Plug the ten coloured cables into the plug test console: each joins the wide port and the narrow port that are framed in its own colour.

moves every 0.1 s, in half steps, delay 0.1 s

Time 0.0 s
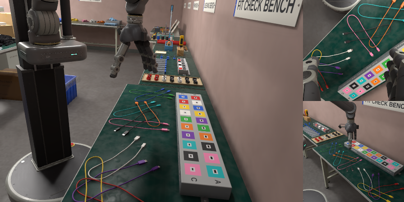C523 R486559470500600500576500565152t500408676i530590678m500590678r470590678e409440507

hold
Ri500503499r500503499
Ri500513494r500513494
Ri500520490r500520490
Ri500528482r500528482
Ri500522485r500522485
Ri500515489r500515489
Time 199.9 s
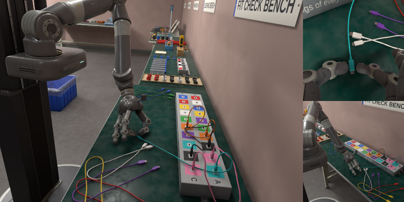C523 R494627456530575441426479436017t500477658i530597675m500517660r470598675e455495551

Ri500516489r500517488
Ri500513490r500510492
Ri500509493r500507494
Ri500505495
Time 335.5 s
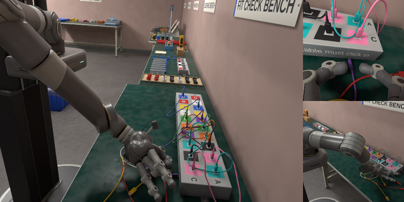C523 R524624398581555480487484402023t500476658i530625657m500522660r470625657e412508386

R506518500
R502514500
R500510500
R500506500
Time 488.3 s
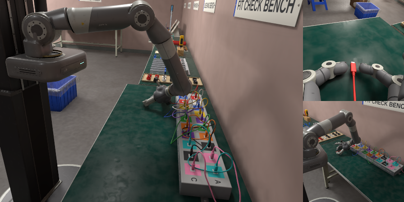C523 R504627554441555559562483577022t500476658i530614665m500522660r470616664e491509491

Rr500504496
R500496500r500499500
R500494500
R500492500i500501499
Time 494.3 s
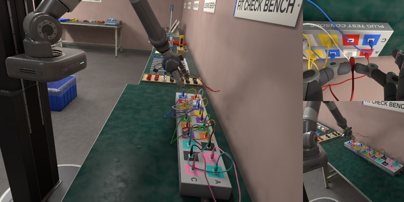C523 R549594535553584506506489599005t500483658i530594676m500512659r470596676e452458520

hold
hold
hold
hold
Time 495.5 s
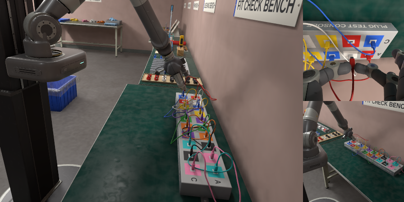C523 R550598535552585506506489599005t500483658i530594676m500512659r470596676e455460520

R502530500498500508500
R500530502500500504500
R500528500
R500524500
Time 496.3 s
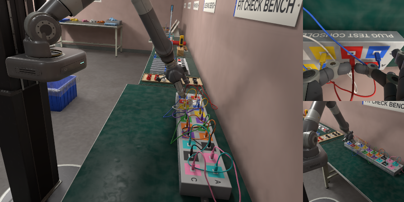C523 R551608535547588505507490599005t500483658i530594676m500512659r470596676e461467521

hold
hold
hold
hold
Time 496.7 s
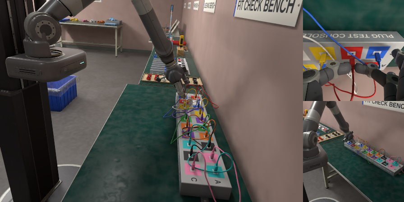C523 R551608535547588506507490599005t500483658i530594676m500512659r470596676e461467521

hold
hold
hold
R498506498
R496512498498500498500
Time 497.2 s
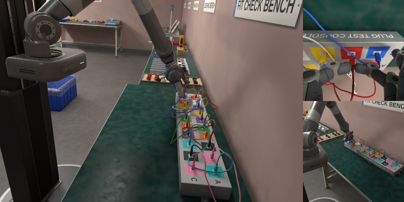C523 R551608535547588506507490599005t500483658i530594676m500512659r470596676e461467521

R498512498
R500508500500500498500
R500506500
R500508500
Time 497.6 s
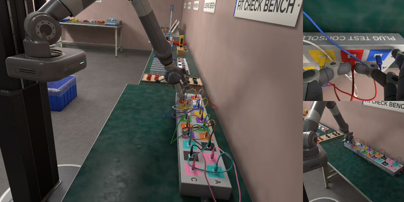C523 R551611535548588505507490599005t500483659i530594676m500512659r470596676e462469522

R500506500
R500504500
hold
hold
R500500500
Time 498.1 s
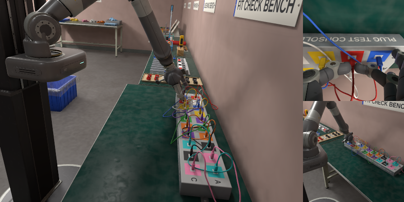C523 R551611535548588505507490599005t500483658i530594676m500512659r470596676e462469522

R500496498
R502496500
R504498500
hold
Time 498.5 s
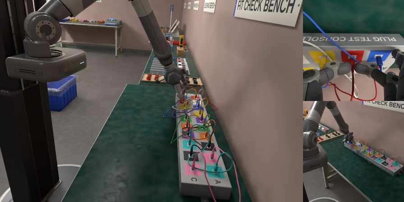C523 R551611535548588505507490599005t500483658i530594676m500512659r470596676e462469522

R502502500
R500504500
R498506500m500482490r500499501
R498506500
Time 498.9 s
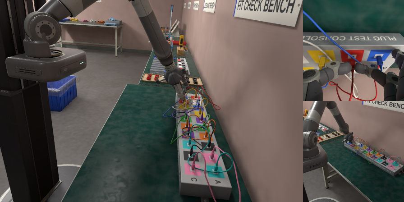C523 R551611535548588505507491599005t500484658i530594676m500512660r470596676e463469522

R500508500
hold
hold
hold
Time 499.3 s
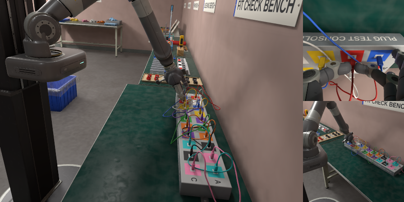C523 R551611535548587505507490599005t500484658i530594676m500512660r470595677e463470522

R498504500
R498500498
R500500498
hold
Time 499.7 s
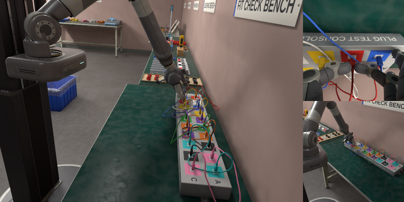C523 R551611535548587505506490599005t500484658i530594676m500512660r470595677e463469522

hold
R500502496
hold
hold
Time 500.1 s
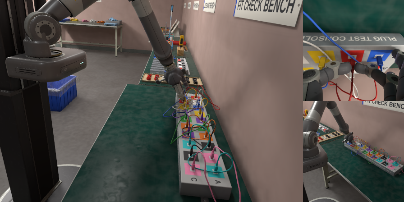C523 R551611535548588505506490599005t500484659i530594676m500512660r470595677e463469522

R500504498
hold
R500506498
R500508498
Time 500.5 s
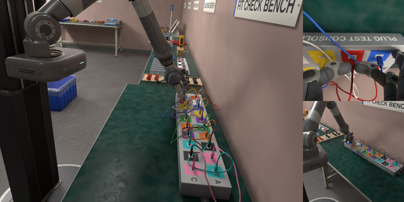C523 R551611535548587505506490599005t500484659i530594676m500512660r470595677e463469522

hold
hold
R498510498500500498500t500517489i500503499m500474483r500502499
R496514498500500494500t500522485i500502499m500468476
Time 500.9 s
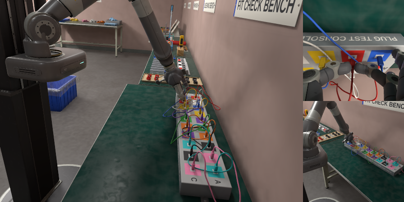C523 R551612535549587505506490599005t500484658i530595676m500512660r470595677e463469521

R496520500502498492500t500523484i500501500m500467475r500501499
R496526502506496492500r500499500
R496528504508496496500i500499501
R498530508506496500500
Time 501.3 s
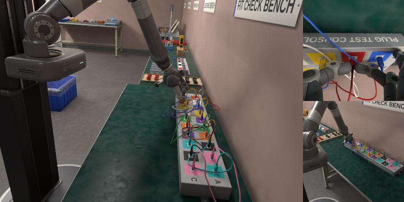C523 R551613535555583509504487599005t500484658i530596676m500512660r470595676e466470517

R498528508504496502500
R498530508504496502500
R498530506
R498528508
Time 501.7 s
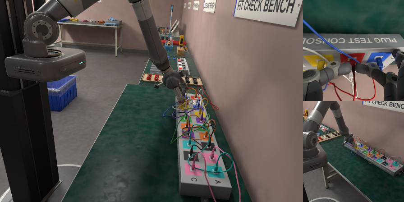C523 R551613535555582513501484599005t500484657i530595676m500513660r470595676e468470513

R498518508
R498508506
R498508506
R498508506
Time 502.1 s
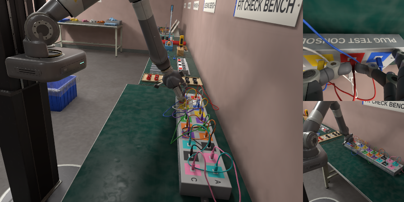C523 R551613535554583512501484599005t500484658i530595676m500513661r470595676e467469513

hold
Ri500499500m500466473
R498508504t500522485i500500499
R498506504t500515490i500508496m500475482r500508496
R498502502t500502497i500519489m500493493r500520489
R498502500t500493501i500522487m500507499r500520488
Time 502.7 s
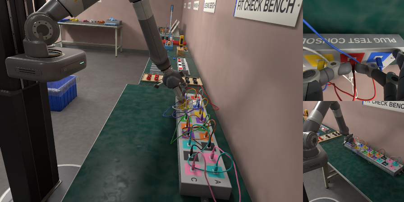C523 R551613535554583512501484599005t500484658i530598674m500512661r470598674e467469512

R496498498t500491501i500519487m500510499r500516489
R483476489t500491502i500513490m500512501r500514489
R473454477t500495500i500509493m500510501
R462440454t500499500m500504501
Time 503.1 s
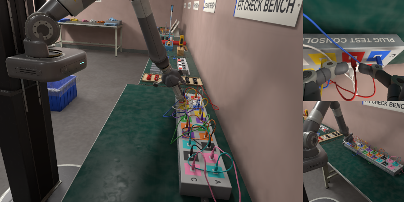C523 R548610533554583513501484599022t500476658i530620660m500522660r470620660e466467511

R456434432m500499500
R452428422500502502500
R448426423498502504500
R444424425492502506500
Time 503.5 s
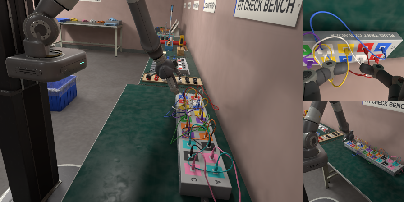C523 R538594519554583512502484599023t500476658i530625657m500523660r470624657e456452499

R446426423489504511500m500499500
R461440410487506513500
R480458391487506513500
R494472384489504513500
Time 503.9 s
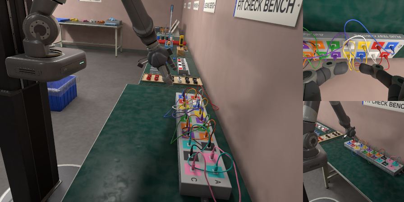C523 R528580500549587504505493600022t500476658i530625657m500522660r470624657e438440492

R498480390491504511500e488492467
R499486414492504508500e495498480
R501492438494502504500e499500486
R502498466e502500492
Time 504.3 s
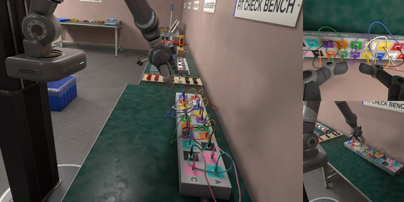C523 R527576478543590498507499600022t500476658i530625657m500522660r470624657e434437484

R501500488
R500500498
hold
R498496500
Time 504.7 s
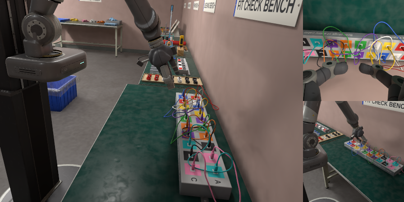C523 R527576475542591497508500600022t500476658i530625657m500522660r470624657e434437483

R498472496
R495450490
R491458478502500498500
R490480466506500496500
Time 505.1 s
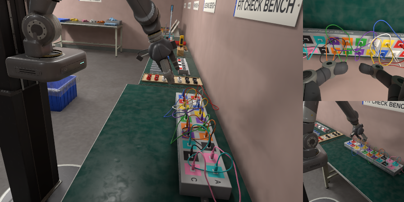C523 R526568474543590497508500600022t500476658i530625657m500522660r470624657e430435482

R490490458506500494500
R490488458506502494500
R490490462506502494500
R494504466506500494500
